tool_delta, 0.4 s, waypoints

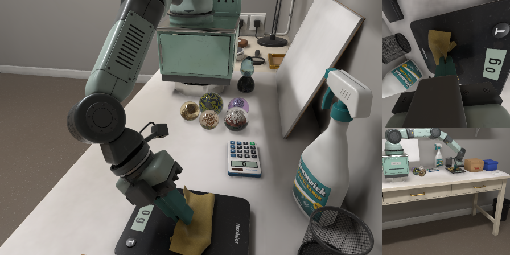R -22 384 307, 56 82 -13, -80 58 18, 3. Camera 425, -1 54 84, 100 2 0

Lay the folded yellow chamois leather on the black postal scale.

R500500500500500500517
